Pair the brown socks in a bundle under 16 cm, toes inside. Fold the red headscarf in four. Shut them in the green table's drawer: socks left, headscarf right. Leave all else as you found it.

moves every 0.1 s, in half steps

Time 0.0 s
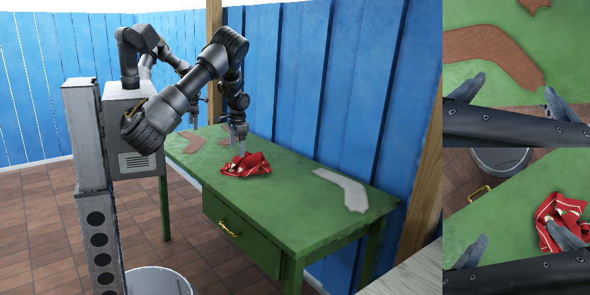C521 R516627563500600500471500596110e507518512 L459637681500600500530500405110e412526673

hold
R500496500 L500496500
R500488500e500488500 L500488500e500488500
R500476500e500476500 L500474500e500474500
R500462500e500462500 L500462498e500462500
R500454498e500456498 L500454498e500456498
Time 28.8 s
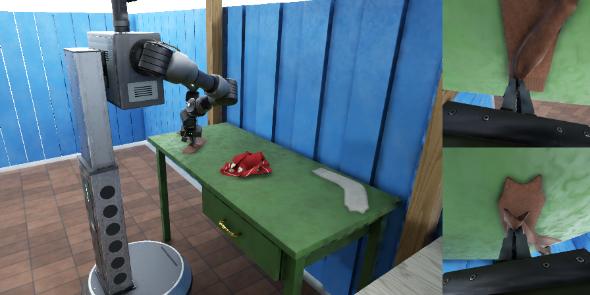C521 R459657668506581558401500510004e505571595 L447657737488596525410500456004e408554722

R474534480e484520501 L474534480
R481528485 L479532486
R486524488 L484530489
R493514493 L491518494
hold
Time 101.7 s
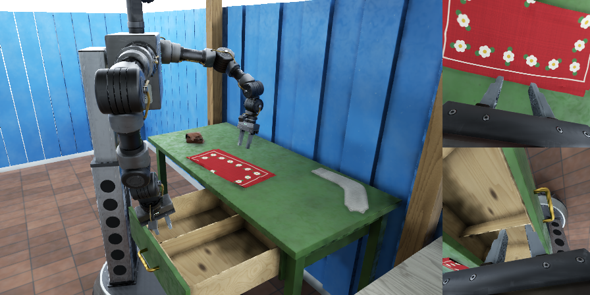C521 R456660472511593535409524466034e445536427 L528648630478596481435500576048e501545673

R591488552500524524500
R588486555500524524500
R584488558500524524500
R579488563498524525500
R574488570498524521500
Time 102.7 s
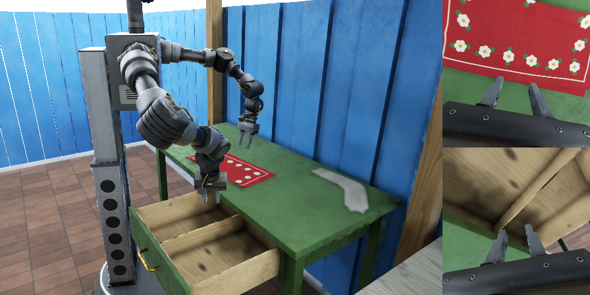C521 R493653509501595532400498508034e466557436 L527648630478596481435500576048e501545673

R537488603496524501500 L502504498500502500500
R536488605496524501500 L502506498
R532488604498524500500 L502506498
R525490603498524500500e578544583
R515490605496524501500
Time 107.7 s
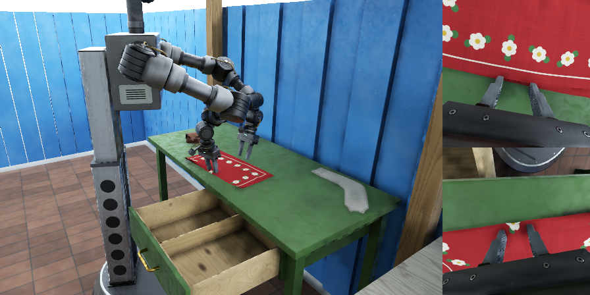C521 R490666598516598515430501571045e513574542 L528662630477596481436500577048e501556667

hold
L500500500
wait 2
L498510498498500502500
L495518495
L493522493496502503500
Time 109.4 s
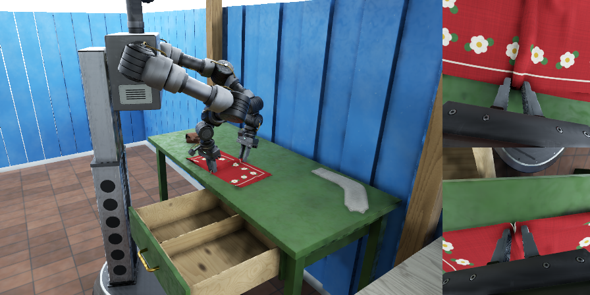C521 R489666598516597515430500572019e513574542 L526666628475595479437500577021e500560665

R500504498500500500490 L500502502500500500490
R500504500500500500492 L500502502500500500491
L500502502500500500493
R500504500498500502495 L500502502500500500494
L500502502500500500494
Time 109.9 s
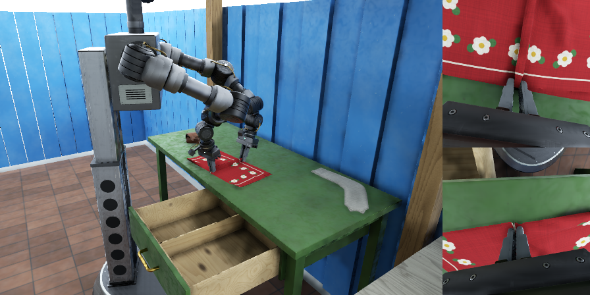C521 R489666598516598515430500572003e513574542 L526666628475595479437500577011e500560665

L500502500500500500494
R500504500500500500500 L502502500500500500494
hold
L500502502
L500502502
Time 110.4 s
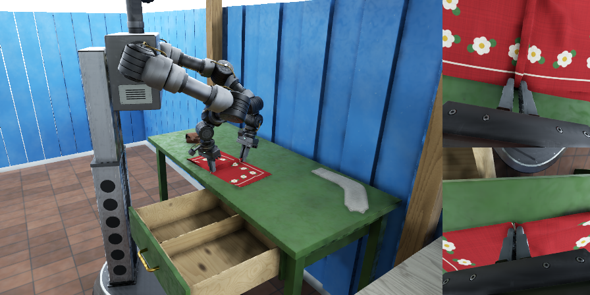C521 R490666598516598515430500572003e513574542 L526666628475594479437500578011e500560664

hold
hold
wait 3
R505460495500494500500 L502460502503494495500
R512418490500490498500e528438499 L505418503505490493500
R518394488498488498500e535416502 L509392502506488491500
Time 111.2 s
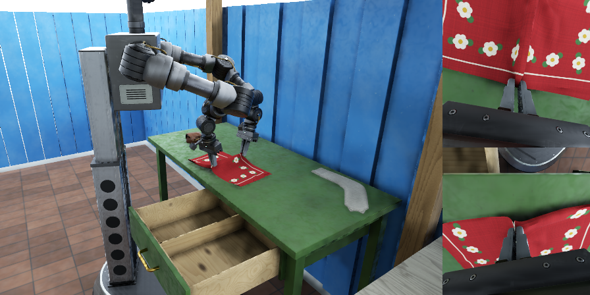C521 R491656596516597516427501568003e516568541 L527656629479596480433501575008e500554670

R516398489498488498500e531410504 L502396502505488493500
R522402486498486498500e531398500 L504402499504488491500
R529414482498486498500e527398491 L508414499504486491500
R537428481495482497500e523414480 L509428496505478493500
R543442480495478495500e515436471 L511442494503470493500
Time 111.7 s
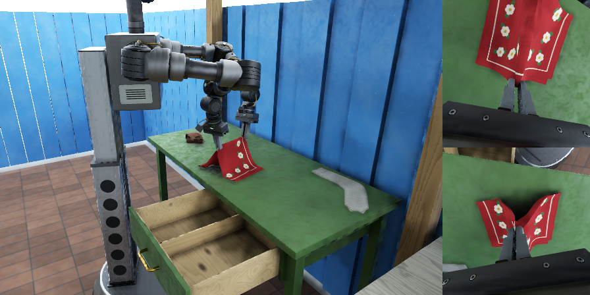C521 R498634592516597516418504558003e523544539 L528634628489598482423503564008e500537681

R551454478495476493500e515446461 L511454492501464492500
R554462476495474493500e510456455 L512462490501464492500
R554466476493474493500 L512466490501464492500
R556468475493476493500 L512466490502464491500
R558468475495476493500 L512468490502464491500e501480504
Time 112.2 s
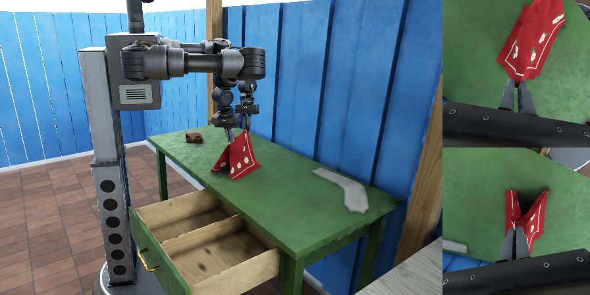C521 R512624586518597514408512538003e526533529 L532624626503598482407509536008e498533686

R558468475495474493500 L512468490502464491500
R558466473495474493500 L512468490501464492500
R556466473495476493500 L512466490501464492500
R556466475495476493500 L513468492502464491500
R556466475495476493500 L512466490502464491500
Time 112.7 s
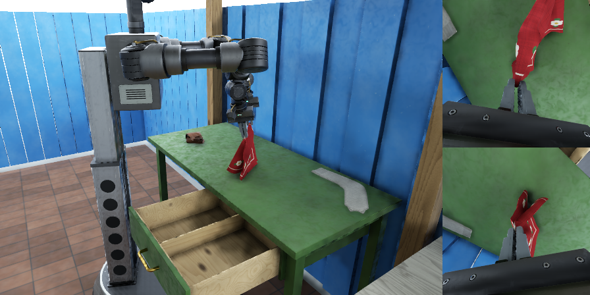C521 R527616579521597514403519516003e526525517 L535616623516598486401517504008e498529685

R558466475495474493500 L510466490502464491500
R558468475495474493500 L512466490500464490500
R556468475493476493500e494468469 L512468490500464490500
R553468476495478493500e493470475 L511470492502466491500
R534478486497484494500 L507480495501478496500
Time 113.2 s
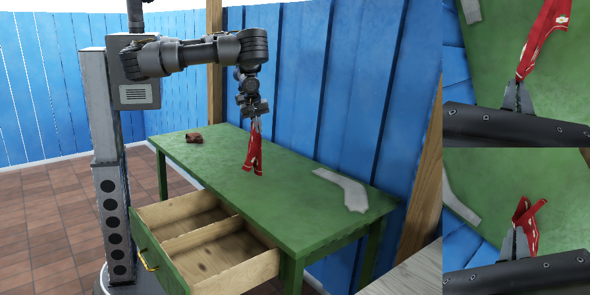C521 R541607573524596514403525494003e524518508 L538608621527596494406524475004e500524681

L502492498502490498490
R502500498 L500500500500498500500
hold
hold
hold
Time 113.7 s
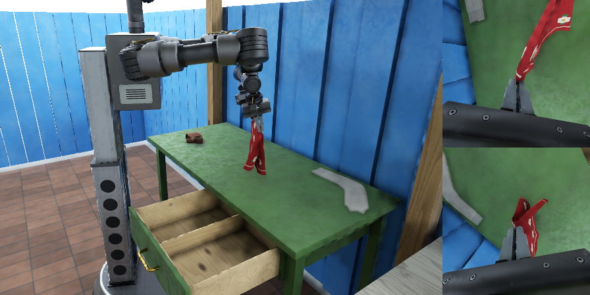C521 R542607573524596514403525493003e524517507 L538607621527596494407524473004e500523680

hold
hold
hold
R500500500498500500500
hold
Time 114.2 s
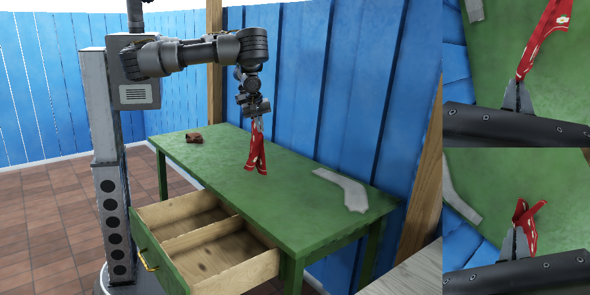C521 R542607573524596514403525493003e524517507 L538607621527596494407524473004e500523680

hold
hold
hold
hold
hold
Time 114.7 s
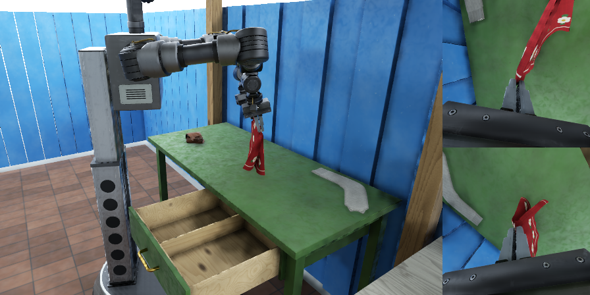C521 R542607573524596514403525493003e524517507 L538607621527596494407524473004e500523680

hold
hold
hold
hold
hold
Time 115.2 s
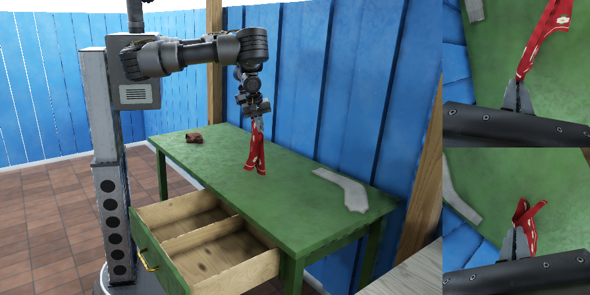C521 R542607573524596514403525493003e524517507 L538607621527596494407524473004e500523680

hold
hold
hold
hold
hold
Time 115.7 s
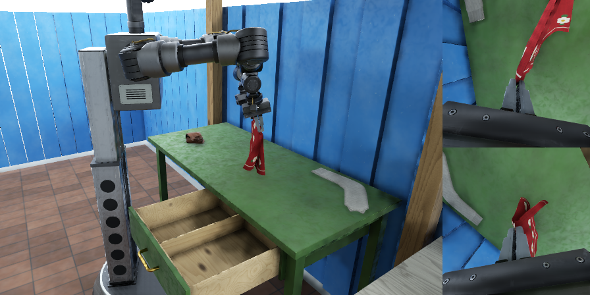C521 R542607573524596514403525493003e524517507 L538607621527596494407524473004e500523680

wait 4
B500500498
B501500492
B502500483
B503500472
R501500496 B504500463
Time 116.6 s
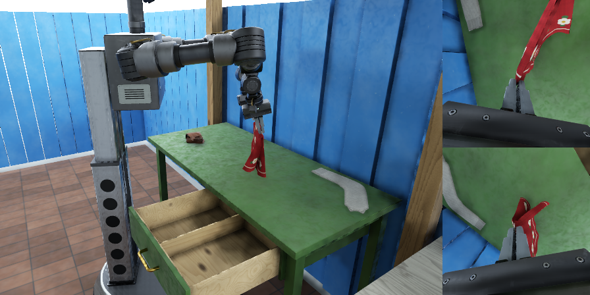C521 R542607566524596512403525498003e522517502 L541607614527596492405524478004e505523676

L501500496 B506500454
B507500446
R499500496 B508500438
B508499431
L500498498 B509499425
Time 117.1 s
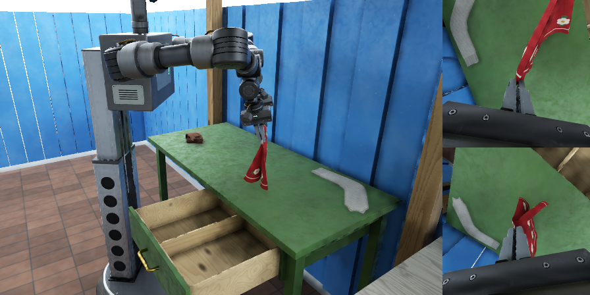C521 R539607536526596507405525518003e507517480 L548607584524596487403524498004e525524654

B510499421
R497500496500502500500 B510499418
B510499415
B511499413
B511499413
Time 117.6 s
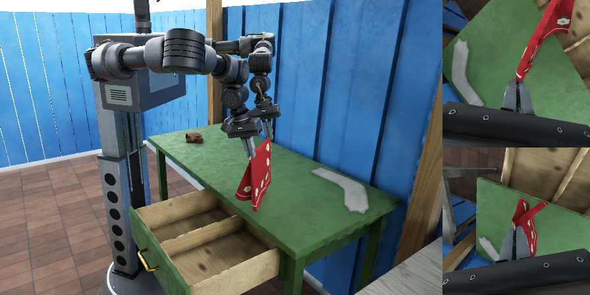C521 R525607498527596499415525546003e478517455 L548607541519596480407524527004e546523615

B511499414
L498500500 B510499416
B510499420
B509499425
B509499430
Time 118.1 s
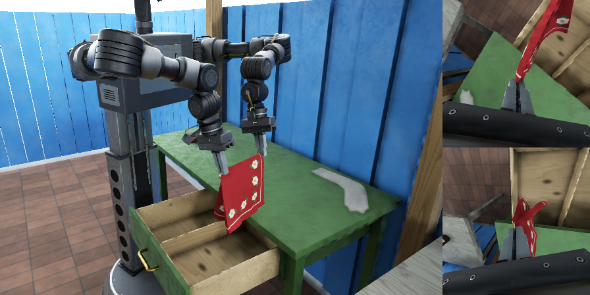C521 R501607467526596491432525569003e443517439 L535607501513596476419524553004e554523572

R500498502 B508499437
B507499443
L503498504 B506500451
R500498502 B505500460
B504500469
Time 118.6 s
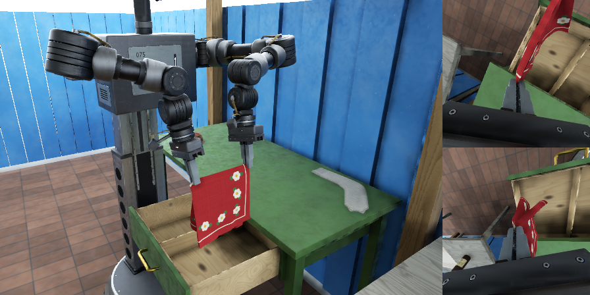C521 R482607452524596486445525580003e418517434 L521607479508596474429524566004e553523544

B503500478
R502500502 L503500504 B501500489
hold
R503500504500498500500
hold
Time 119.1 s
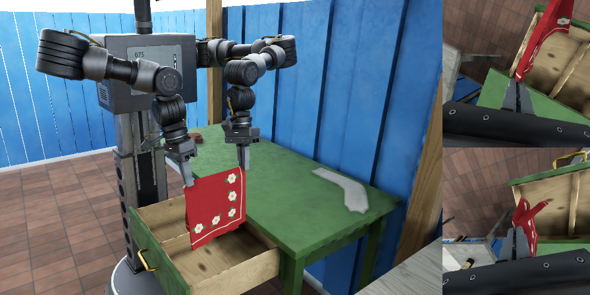C521 R479607450523596486447525581003e413517434 L519607476508596473431525568004e552523538

R498500500500500500500
R498500498
hold
hold
hold
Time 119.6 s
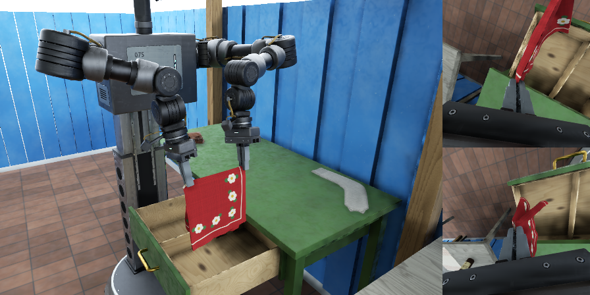C521 R479607450523596486447525581003e413517434 L519607476508596473431525568004e553523538

hold
hold
hold
hold
hold
hold
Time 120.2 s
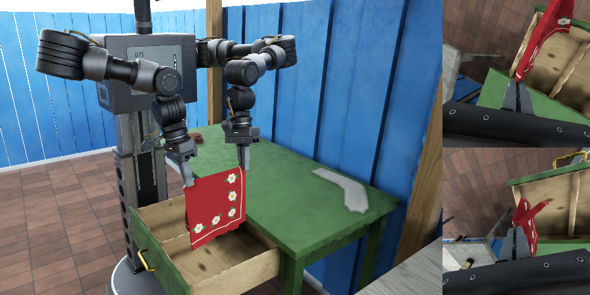C521 R479607450523596486447525581003e413517434 L519607476508596473431525568004e553523538

hold
hold
hold
hold
R500506500 L500506500
R502542498498500500500 L502542498500496498500
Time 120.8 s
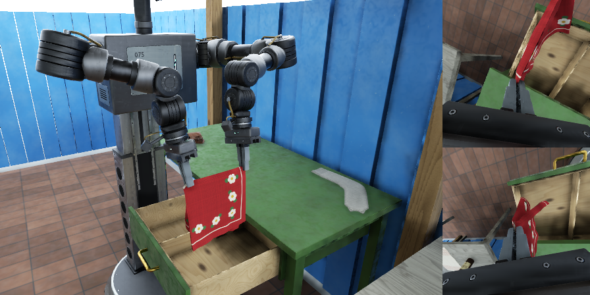C521 R479608450524596486447525581003e413518434 L519608476508596473431525568004e553524538

R503582495496502501500 L503582495500492498500
R503606493494502503500 L505606493499490496500
R504610491494502503500e526574507 L508608490499488496500
R506604489494502501500e522568510 L508604488499488496500
R509596484 L512596486501490496500
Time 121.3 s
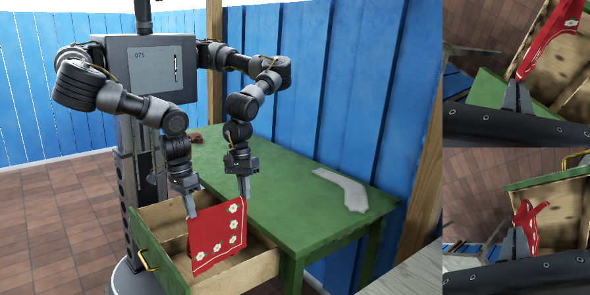C521 R481634447522596482448527581003e418535435 L521634474513596475426526561004e549541534

R514588477496502499500 L516588477501492496500
R517584470 L519582470501492496500e466552482
R517578470498500498500 L519578472499492496500e464546480
R512576479498500498500 L515576481501494496500
R495568507496500499500 L498568509501494496500
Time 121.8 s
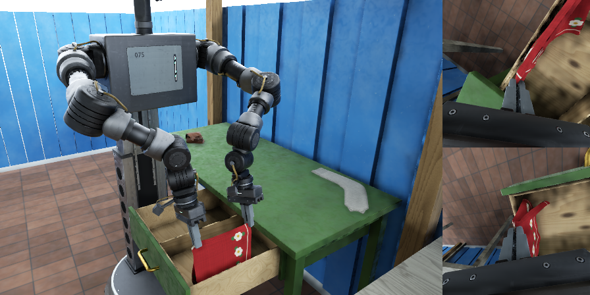C521 R484655442522595480448529581003e422550439 L524655468517596477422527557004e540555529

R476562533496502503500 L478560535
R465560553496502503500e505542515 L467558553500496498500
R462556556496502503500 L466556555500494498500
R462558556497502505500 L464558558502494500500
R463558554 L464556556502496500500
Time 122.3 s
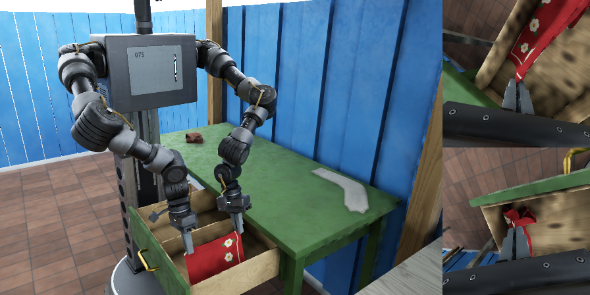C521 R476670455519595477449530580003e422562443 L516670481519596479420528554004e538567533

R463556554499500504500 L465556553502496500500e488540512
R463554552501500506500 L465554553504498501500
R465552551501502506500e509542527 L467552551
R466552549501502506500 L467552551504500501500
R468550547501502506500 L468550549504498501500
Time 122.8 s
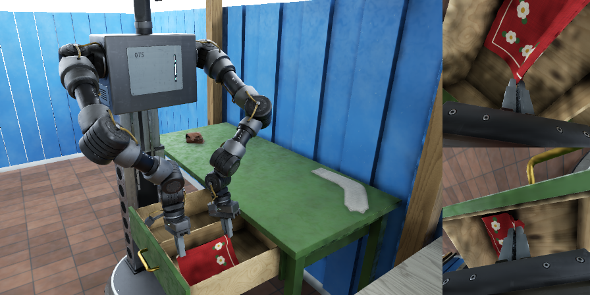C521 R467684468515596478448527581003e423574449 L507684494518597481419526553004e535577537

R466552547501502508500e494552532 L468550549507500503500
R468550547501502508500e486556533 L470550548507500503500
R466550549501500508500 L468550549
R466550549501500506500 L468552549504500501500
R470548544501502506500 L472548546504500501500
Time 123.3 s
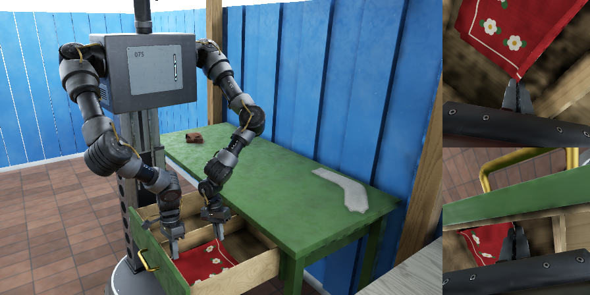C521 R459697481509597479447523582003e421587457 L499697507517598486419522554004e530587541

R481530528 L483530530
hold
L500500500
hold
R500500498500500500523 L502500500500498500522
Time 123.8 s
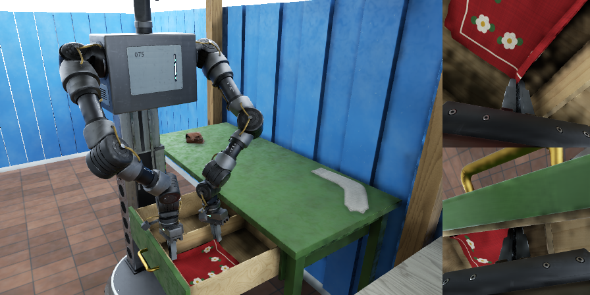C521 R458700483508597479447522582003e421590460 L498700509516598486419521554004e528590543

hold
hold
hold
hold
R500500502
R500492502 L498492500e502492491
